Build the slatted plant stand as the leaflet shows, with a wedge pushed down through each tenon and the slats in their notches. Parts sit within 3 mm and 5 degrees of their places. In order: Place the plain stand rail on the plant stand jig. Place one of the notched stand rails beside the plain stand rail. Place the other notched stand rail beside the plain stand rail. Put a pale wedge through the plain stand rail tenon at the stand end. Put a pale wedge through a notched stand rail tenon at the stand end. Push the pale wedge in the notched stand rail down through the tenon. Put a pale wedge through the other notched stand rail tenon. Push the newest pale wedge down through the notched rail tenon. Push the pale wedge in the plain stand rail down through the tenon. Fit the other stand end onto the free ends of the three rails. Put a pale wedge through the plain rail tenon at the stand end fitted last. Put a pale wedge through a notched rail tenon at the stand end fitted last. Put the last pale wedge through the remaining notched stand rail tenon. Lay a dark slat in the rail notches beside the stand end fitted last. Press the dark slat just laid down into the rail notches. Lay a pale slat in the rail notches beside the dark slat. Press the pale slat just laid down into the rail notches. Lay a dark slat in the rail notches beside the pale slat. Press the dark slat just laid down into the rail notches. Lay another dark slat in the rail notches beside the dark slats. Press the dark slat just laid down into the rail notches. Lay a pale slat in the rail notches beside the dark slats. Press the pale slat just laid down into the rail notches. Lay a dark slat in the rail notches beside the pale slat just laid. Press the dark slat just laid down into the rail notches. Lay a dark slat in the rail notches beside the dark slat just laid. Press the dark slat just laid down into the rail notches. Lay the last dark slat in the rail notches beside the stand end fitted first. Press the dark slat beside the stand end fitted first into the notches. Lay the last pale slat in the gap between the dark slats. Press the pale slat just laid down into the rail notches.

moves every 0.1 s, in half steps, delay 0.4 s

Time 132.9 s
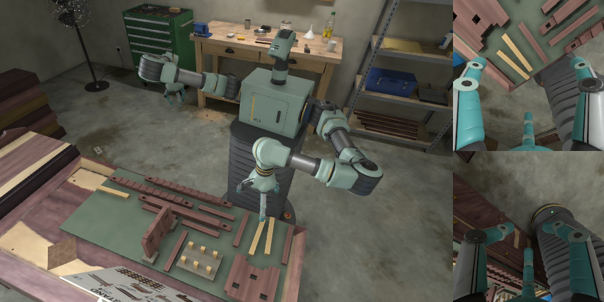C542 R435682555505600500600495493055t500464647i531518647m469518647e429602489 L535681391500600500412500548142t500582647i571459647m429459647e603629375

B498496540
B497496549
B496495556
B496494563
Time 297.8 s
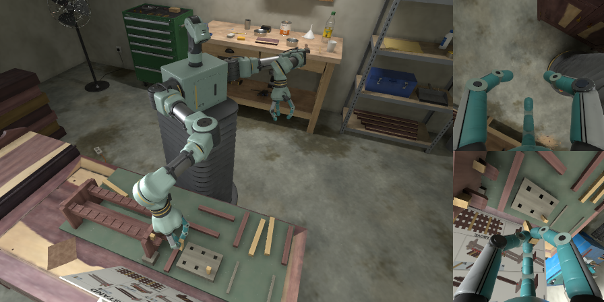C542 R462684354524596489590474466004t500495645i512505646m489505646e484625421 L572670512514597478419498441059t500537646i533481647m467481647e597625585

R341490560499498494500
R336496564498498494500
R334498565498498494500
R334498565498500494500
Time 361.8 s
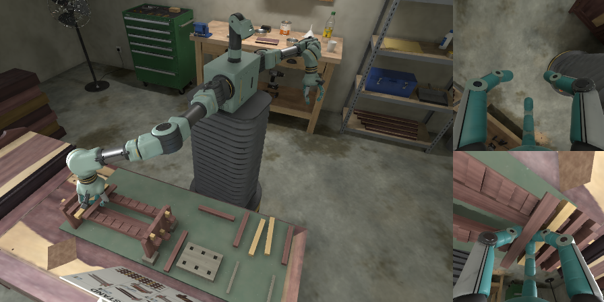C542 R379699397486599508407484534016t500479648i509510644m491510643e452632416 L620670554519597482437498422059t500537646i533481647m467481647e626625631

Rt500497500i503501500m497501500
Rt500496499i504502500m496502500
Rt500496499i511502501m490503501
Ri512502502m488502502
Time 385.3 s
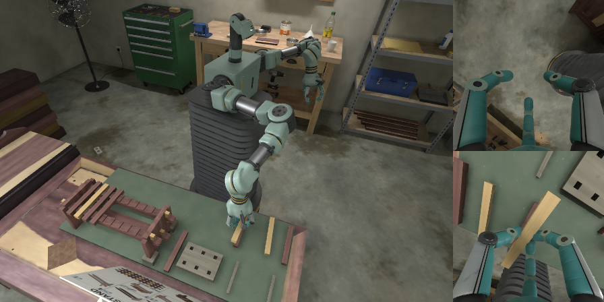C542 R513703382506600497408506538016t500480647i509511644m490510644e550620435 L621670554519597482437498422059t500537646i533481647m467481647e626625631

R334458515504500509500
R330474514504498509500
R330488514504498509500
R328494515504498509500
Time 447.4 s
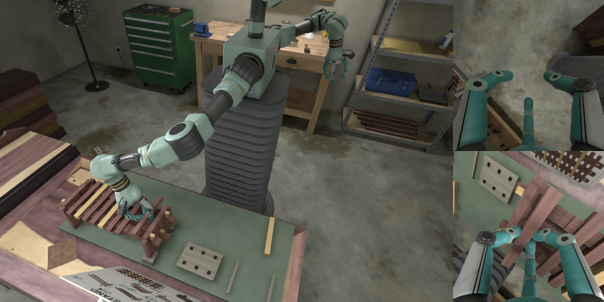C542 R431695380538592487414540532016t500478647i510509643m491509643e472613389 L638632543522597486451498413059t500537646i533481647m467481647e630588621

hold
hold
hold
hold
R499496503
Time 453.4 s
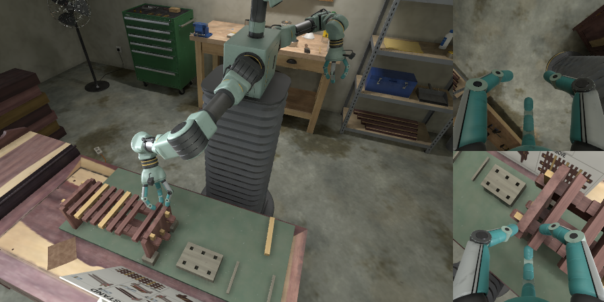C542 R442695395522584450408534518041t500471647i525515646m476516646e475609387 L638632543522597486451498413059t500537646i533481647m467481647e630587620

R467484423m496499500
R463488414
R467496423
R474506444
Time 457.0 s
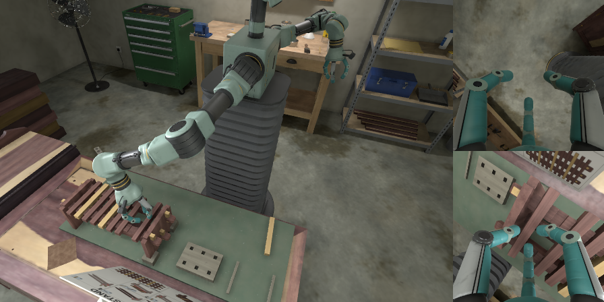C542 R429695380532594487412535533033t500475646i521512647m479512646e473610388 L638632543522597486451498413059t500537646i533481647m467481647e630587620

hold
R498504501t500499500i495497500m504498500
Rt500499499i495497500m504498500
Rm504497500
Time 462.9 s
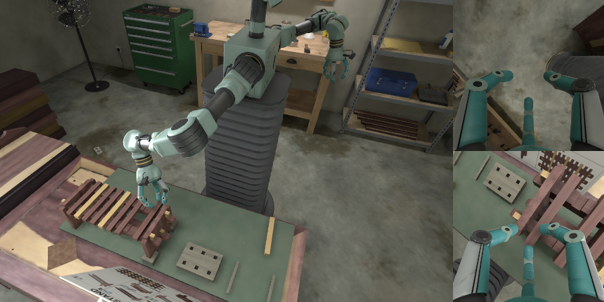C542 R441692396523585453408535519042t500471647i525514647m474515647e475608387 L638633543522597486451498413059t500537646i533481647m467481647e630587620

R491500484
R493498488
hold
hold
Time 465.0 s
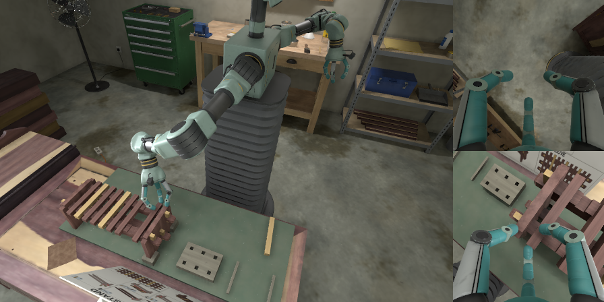C542 R441696394522584451408534518042t500471647i525514647m474514647e474609387 L638632543522597486451498413059t500537646i533481647m467481647e630587620

hold
Re492488501
R499496503t500499500
R503490512m509501497
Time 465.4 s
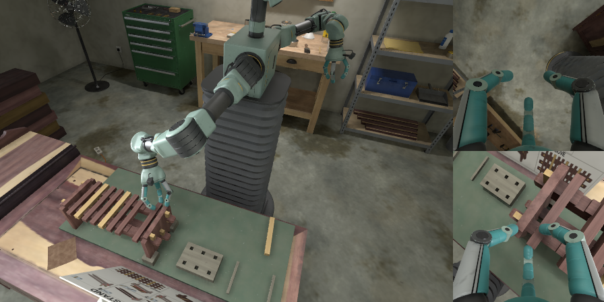C542 R441696394522584451408535519042t500471647i525514647m474515647e474608387 L638632543522597486451498413059t500537646i533481647m467481647e630587620

R510484518
R517474514501498502500
R535472507503498503500m502500499
R564478496508498503500m495499501
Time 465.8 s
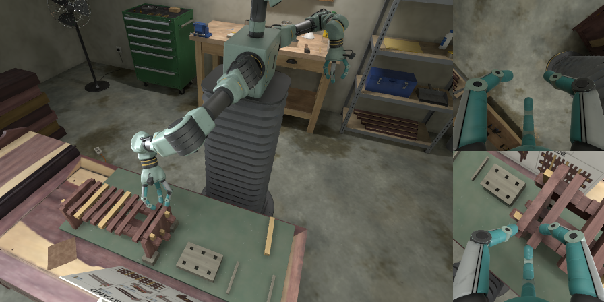C542 R441696395522584451408534518042t500471647i525514647m476515647e473606388 L638632543522597486451498413059t500537646i533481647m467481647e630587620

R598488490513500505500m493499502
R630496483518500507500e611440454
R652502483521500508500
R662510482524498509500m498500501
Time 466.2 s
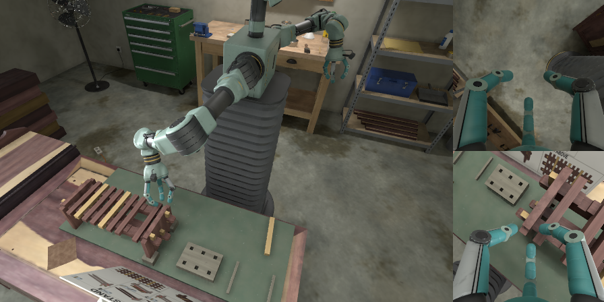C542 R446692396521585452407533518039t500471647i525514647m481515644e477603385 L638632543522597486451498413059t500537646i533481647m467481647e630587620

R664520482524498509500
R662530482524498509500
R660540481524500509500e628456495
R658544482524500509500e627468502
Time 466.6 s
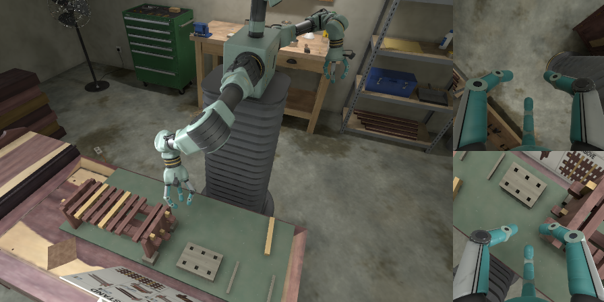C542 R469693393516591461406526522042t500470647i525514647m475515646e496593379 L638632543522597486451498413059t500537646i533481647m467481647e630587620

R658548482524500509500e634482508
R660548481524498509500e644492516
R646544481521500508500e669510529
R618536486518500505500e687528544
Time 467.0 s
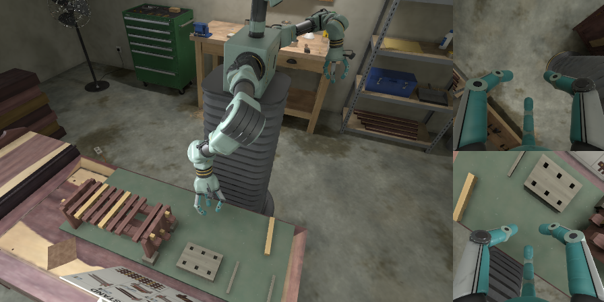C542 R496699390511596473405518524043t500470647i525514647m474515647e517585377 L638632543522597486451498413059t500537646i533481647m467481647e630587620

R588528493513500505500e678540554
R570522496511500504500e652542559
R566520496510500502500e626536559
R579524492512500503500e619538569
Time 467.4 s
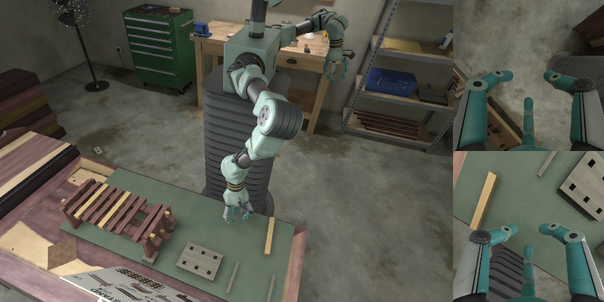C542 R520707387506599485404510525043t500470647i525514647m474515647e543586381 L638632543522597486451498413059t500537646i533481647m467481647e630587620

R599532488515500504500e623544582
R607538486516500506500e613546584
R593540488511500506500e582546569
R562536493508500503500e551544548
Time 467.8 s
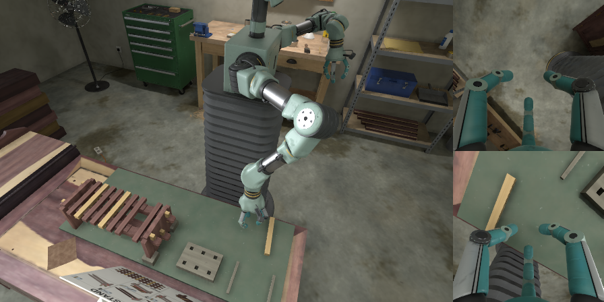C542 R532711386504600492404506526043t500470647i525514647m474515647e566593391 L638632543522597486451498413059t500537646i533481647m467481647e630587621

R530532498e527540528
R507522501e517534519
R498510501e508518509
Re504506505
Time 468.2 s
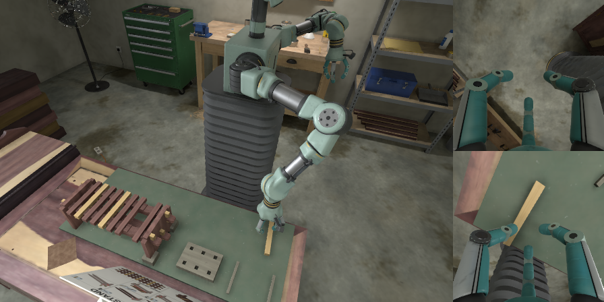C542 R548718384500600499403501526043t500470647i525514647m474515647e581600403 L638633543522597486451498413059t500537646i533481647m467481647e630587621

hold
hold
hold
hold
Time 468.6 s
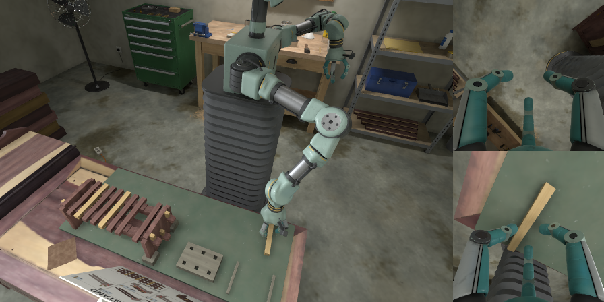C542 R549721384501600500403501526043t500470647i525514647m474515647e583604405 L638632543522597486451498413059t500537646i533481647m467481647e630587621

hold
R496500502
hold
hold
R498498501
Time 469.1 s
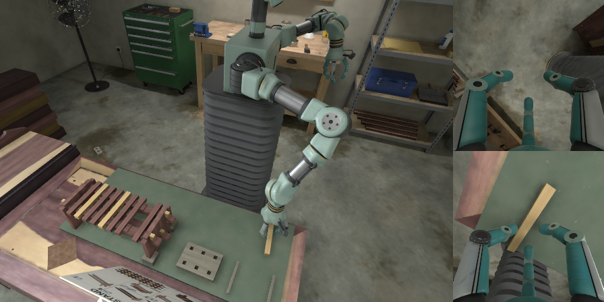C542 R550721384501600500403501526043t500470647i525514647m474515647e583604405 L638632543522597486451498413059t500537646i533481647m467481647e630587621

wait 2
R497512499501500502500e506520508
R497526499e512542519
R496538500e516562528
R498540501e514564529
R496532502e511554526
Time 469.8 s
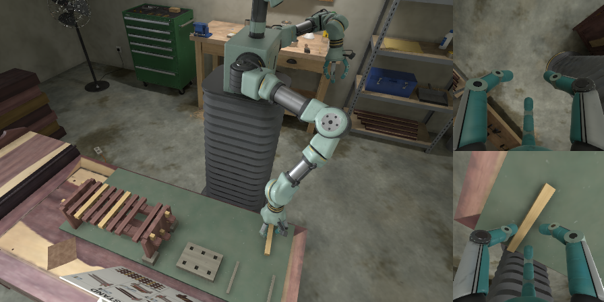C542 R549721384501600500403501526043t500470647i525514647m474515647e583605405 L638632543522597486451498413059t500537646i533481647m467481647e630587621

R498526501e509540522
hold
R498506501
hold
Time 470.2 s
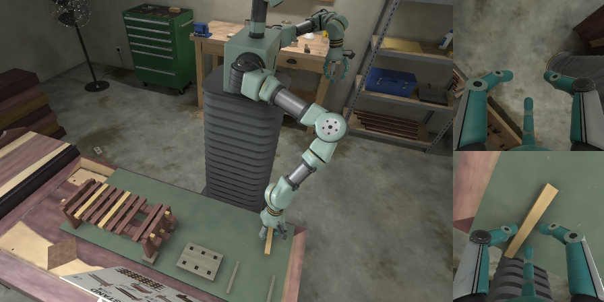C542 R549727384500600500403500526043t500470647i525514647m474515647e585614409 L638632543522597486451498413059t500537646i533481647m467481647e630587621

Rt500505500i496498500m504498500
Rt500513500i490494500m511494500
Rt500513500i490494500m511494500
Rt500503499i497498499m504498499
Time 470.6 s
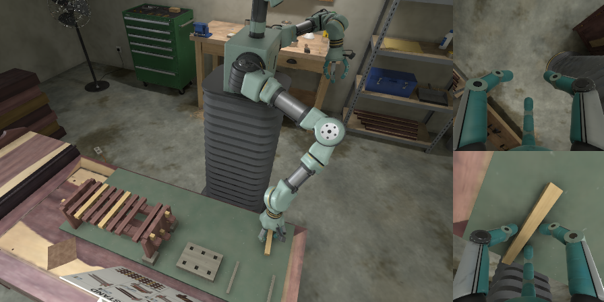C542 R549730384500600500403500526043t500470647i525514647m474515647e585617410 L638632543522597486451498413059t500537646i533481647m467481647e630587621

Rt500505496i495496496m505496496
Rt500510494i491493494m508493494
Rt500511495i491493495m508493495
Rt500511496i494493497m505493497
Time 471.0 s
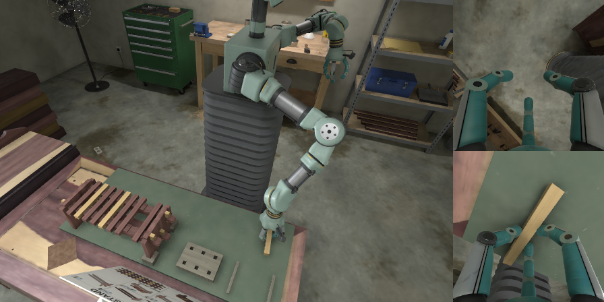C542 R549730384500600500403500526026t500479648i518511647m483512648e585617410 L638632543522597486451498413059t500537646i533481647m467481647e630587621

Ri498493498m502493498
Ri500493499m500493499
Ri500492499m500492499
Ri495494497m505494497
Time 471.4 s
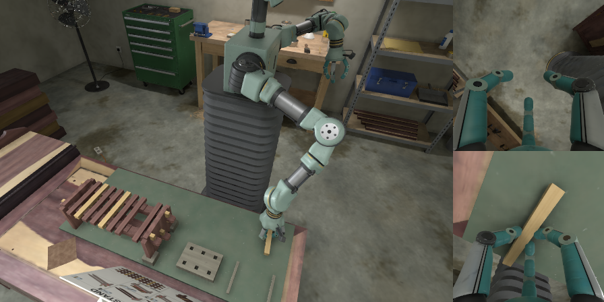C542 R549730384500600500403500526019t500479646i512510644m488510644e585617410 L638632543522597486451498413059t500537646i533481647m467481647e630587621

hold
hold
R498478501e512494512
R492454501e519484518
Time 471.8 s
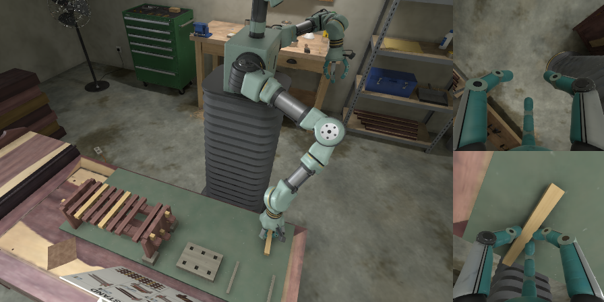C542 R549730384500600500403500526019t500478647i512509644m488509644e585617410 L638632543522597486451498413059t500537646i533481647m467481647e630587621

R470424502e521476519
R444404502499502498500e509462501
R413388500
R391380499498502496500
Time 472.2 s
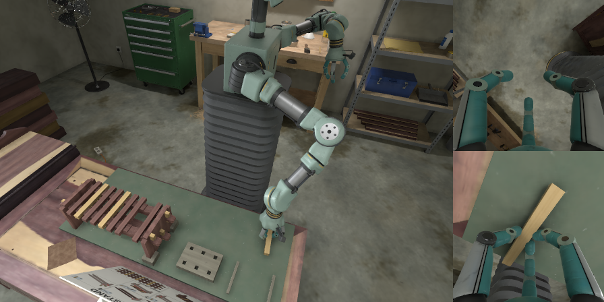C542 R549729384500600500403500526017t500479647i510510644m489510644e586617412 L638632543522597486451498413059t500537646i533481647m467481647e630587621

R376378499498502496500
R368382502
R362392503501504497500
R356404503500504496500
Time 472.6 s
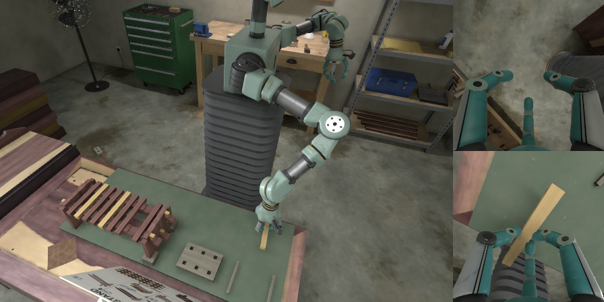C542 R540713384500600500404501526017t500479647i510510643m489510644e586609409 L638633543522597486451498413059t500537646i533481647m467481647e630587621

R344422502
R336442503498504496500
R329464502498504496500i498494497
R325482503498504496500
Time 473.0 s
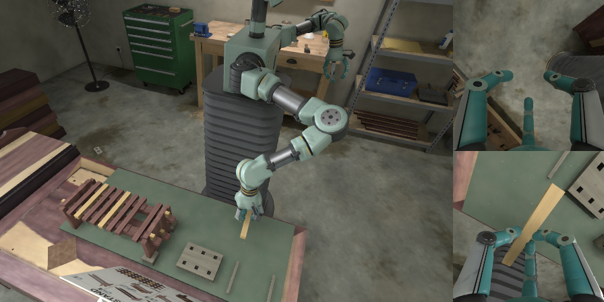C542 R518694384502600499404503528017t500479647i510510643m489510644e573599396 L638632543522597486451498413059t500537646i533481647m467481647e630587621

R322492502498504496500
R322498502498504496500
R324502502498504494500
R323504504498504496500
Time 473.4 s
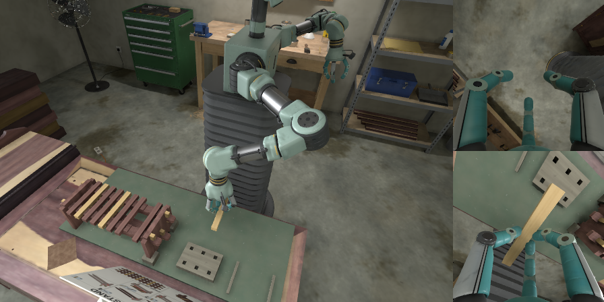C542 R492685384505600498405505530017t500479647i510510643m489510644e548598382 L638632543522597486451498413059t500537646i533481647m467481647e630587621

R323508504498504496500
R326510505498504496500
R337514505497504497500
R352514505497504497500
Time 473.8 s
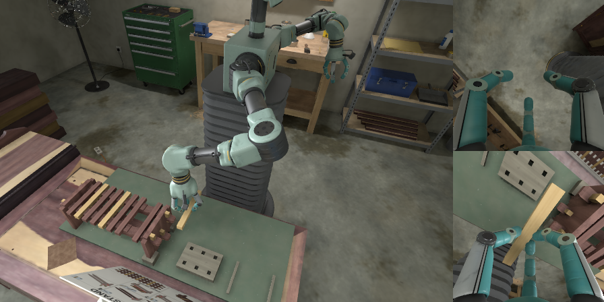C542 R463685383508600498406508532017t500479647i510510643m490510644e518600376 L638632543522597486451498413059t500537646i533481647m467481647e630587621

R388524503
R425532502
R463538501
R486532502
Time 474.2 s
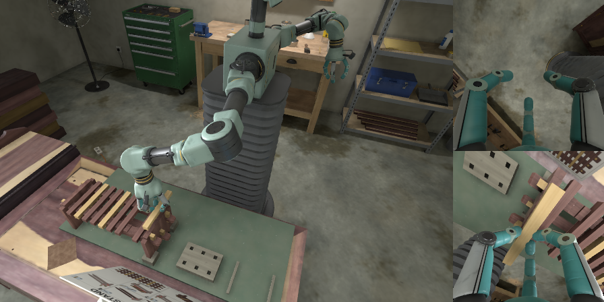C542 R435688384510599497407511534017t500479647i510510643m490510644e489602381 L638632543522597486451498413059t500537646i533481647m467481647e630587621

hold
hold
R499500503
hold
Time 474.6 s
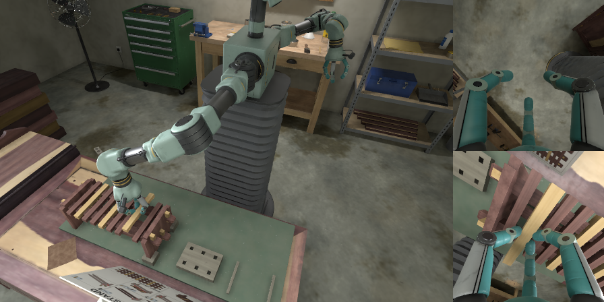C542 R422693384511599496407512535017t500479647i510510643m490510644e477602385 L638632543522597486451498413059t500537646i533481647m467481647e630587621

hold
hold
hold
hold
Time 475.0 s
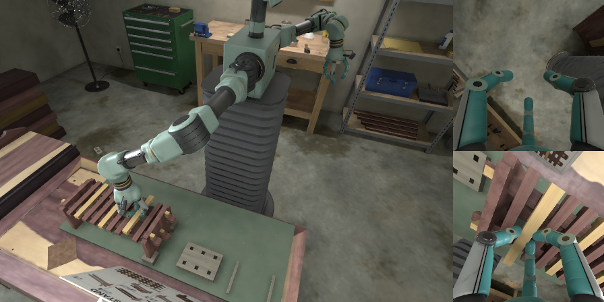C542 R422695383511599496407511535017t500479647i510510643m490510644e477602385 L638632543522597486451498413059t500537646i533481647m467481647e630587620

R502496504
hold
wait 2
R499498503499500498500
hold
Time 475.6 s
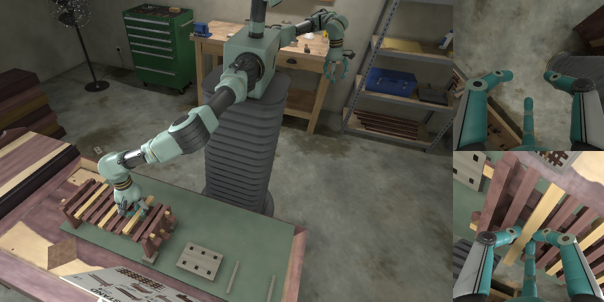C542 R422695384511599496407511535017t500479647i510510643m490510644e477602385 L638632543522597486451498413059t500537646i533481647m467481647e630587620

hold
hold
hold
R498508501504502498500
R497516499506502498500
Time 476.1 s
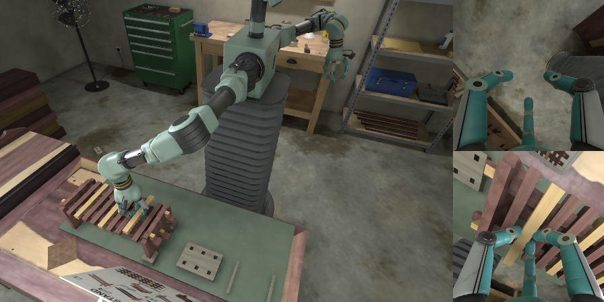C542 R423695384511599496407512535017t500479647i510510643m490510644e477602385 L638632543522597486451498413059t500537646i533481647m467481647e630587620

R499522498
R498518501i497494498
R497510503
R495504504
hold
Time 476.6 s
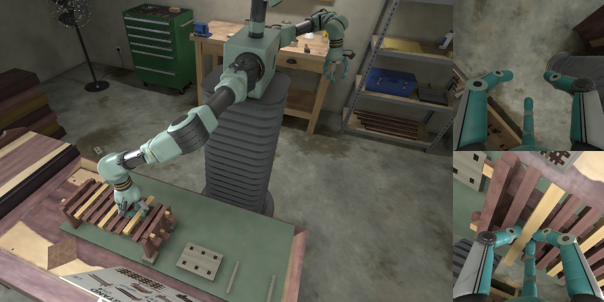C542 R423697384512599498407512536017t500479647i510510643m490510644e475603386 L638632543522597486451498413059t500537646i533481647m467481647e630587620

R499500503t500508497i497496498m503495498
Rt500503499i499499500m501498500
Rt500499500i501500500m499500500
Rt500498500i502501500m498501500
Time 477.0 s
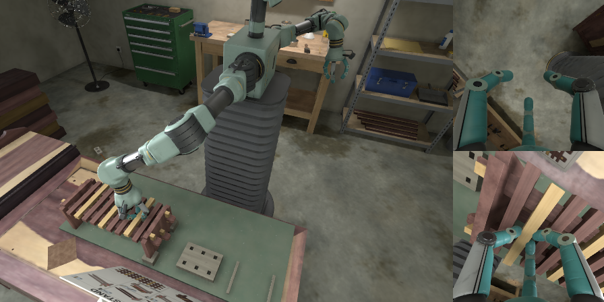C542 R422699383512599498407512536017t500479647i510510643m490510643e474603387 L638632543522597486451498413059t500537646i533481647m467481647e630587620

Rt500497500i504502500m497502500
hold
Rm498501500
hold
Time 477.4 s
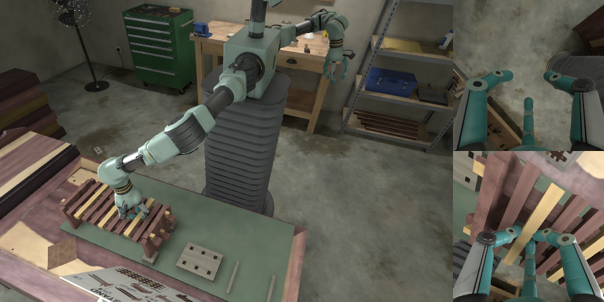C542 R422700383512599498407512536019t500477647i510510643m489510644e474603387 L638632543522597486451498413059t500537646i533481647m467481647e630587620

Ri502501501
hold
R497494503
R497480503
R499464509496500502500t500497499i505503501m496502500
R514460527483500507500i508503502m492502502
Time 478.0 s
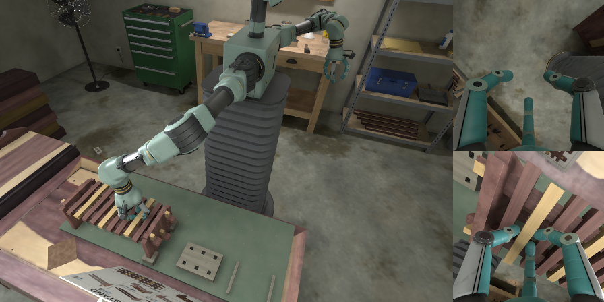C542 R422700383512599498407512536025t500474647i514511643m486512644e474603387 L638632543522597486451498413059t500537646i533481647m467481647e630587620

R531468547469500513500i508502502m491502502
R550478570454500520500t500499500i506501502m493501502
R557484582448500525500
R552492580450500526500i502500501m498501501
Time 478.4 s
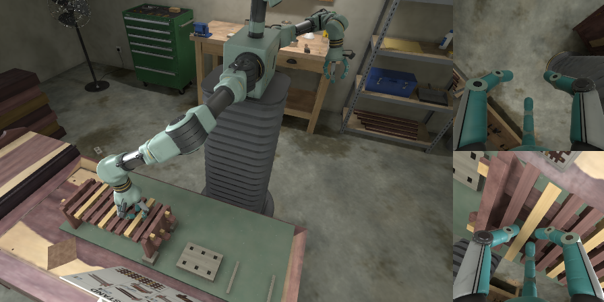C542 R422696384511599496407512535032t500472647i518513644m483513644e476603386 L638632543522597486451498413059t500537646i533481647m467481647e630587620

R542502567457502523500
R524516540471500514500m499500500
R510528518m499500500
R498526496494500502500
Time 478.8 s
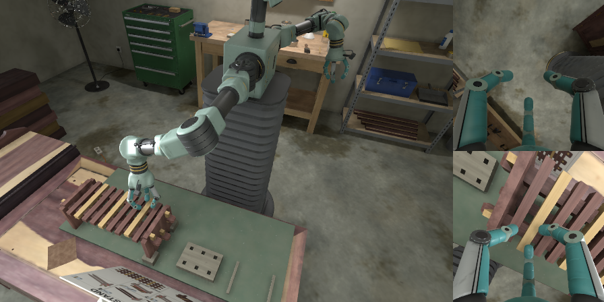C542 R431693395499595469406510533040t500471646i524514646m476514646e483602383 L638633543522597486451498413059t500537646i533481647m467481647e630587620

R494516487
R493504483
R493498483
R494498487
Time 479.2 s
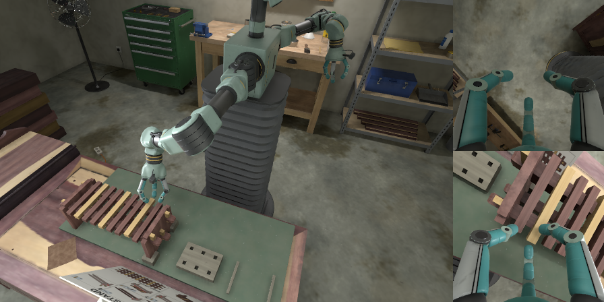C542 R434696400493590457405508532041t500471646i525514647m475514646e478603385 L638632543522597486451498413059t500537646i533481647m467481647e630587620

hold
hold
Rm503500500
hold
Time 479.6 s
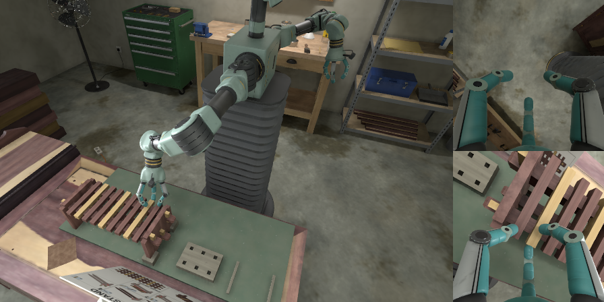C542 R433697397493590458406508532042t500471646i525514647m473514647e479603384 L638632543522597486451498413059t500537646i533481647m467481647e630587620

Rm504500500
Rm505500500
hold
Rm506500499
hold
Rm506500499
R499498503t500494500i505503500m502503499
R503494512t500486500i513507500m493509499
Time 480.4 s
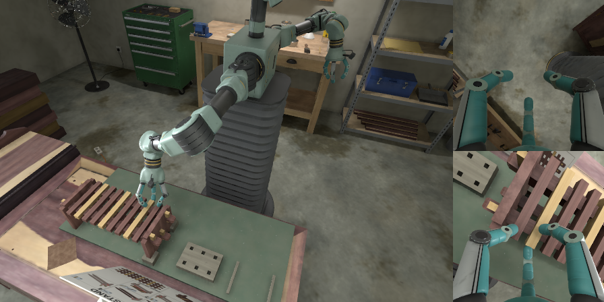C542 R433697397493590458406508532043t500471646i525514647m473514647e479603384 L638632543522597486451498413059t500537646i533481647m467481647e630587620

R506486519t500487500m491510499
R510472518502500499500m490507499
R521462508504500500500m495501500
R546468495510500498500m498498500e576498474
R576480485518500497500e608494462
R609490475526500495500e648494460
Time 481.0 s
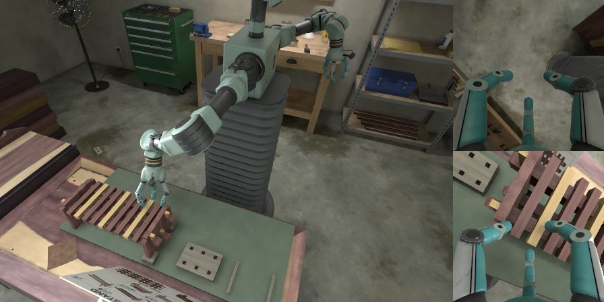C542 R434695398493590458406508532068t500458647i536521647m465523646e480603384 L638632543522597486451498413059t500537646i533481647m467481647e630587620

R633490469533502495500e682494467
R644484466536502493500
R645484468536502493500
R635486470534502494500
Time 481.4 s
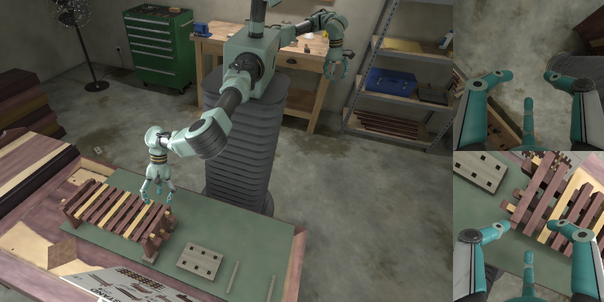C542 R444691397494594466406506533070t500457647i537521647m463522646e495602379 L638632543522597486451498413059t500537646i533481647m467481647e630587620

R621490472530500494500
R599492477524500496500
R575494483518500497500
R552496489514500498500
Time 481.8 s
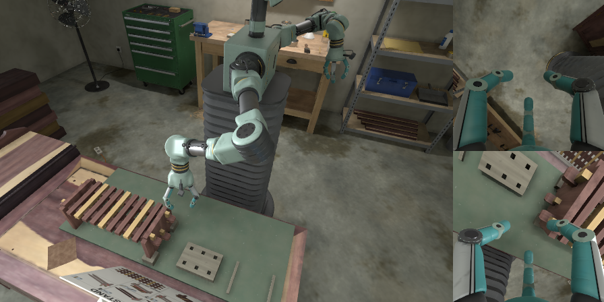C542 R468690392497599485406503535070t500457647i537521647m463522646e527600377 L638633543522597486451498413059t500537646i533481647m467481647e630587620

R534498492
hold
R506498499
hold
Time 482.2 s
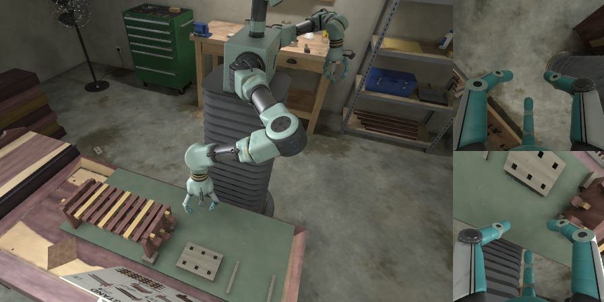C542 R483689389499600498406500535070t500457647i537521647m463522646e543596380 L638632543522597486451498413059t500537646i533481647m467481647e630587621

hold
hold
hold
hold
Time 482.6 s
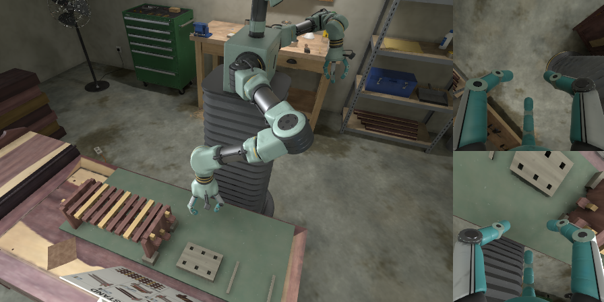C542 R485689388499600500406499535070t500457647i537521647m463522646e546596381 L638632543522597486451498413059t500537646i533481647m467481647e630587621

hold
hold
hold
hold
